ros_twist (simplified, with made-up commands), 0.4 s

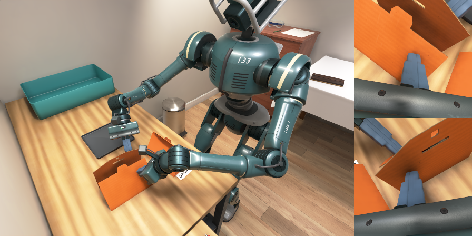R 574 -95 86, 28 63 -72, 91 -42 -1, 0. L 580 -13 69, 26 -68 -69, -93 -36 1, 0. Base. Camera 791 403 658, -54 -58 -61, -72 69 -1

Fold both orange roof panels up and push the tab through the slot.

right_twist: {linear: {x: 0.002, y: 0.006, z: -0.003}, angular: {x: 0.00, y: 0.00, z: 0.00}}
right_gripper: {position: 0.000}
left_twist: {linear: {x: 0.001, y: 0.003, z: 0.001}, angular: {x: 0.00, y: 0.00, z: 0.00}}
left_gripper: {position: 0.000}
cmd_vel: {linear: {x: 0.000, y: 0.000}, angular: {z: 0.000}}
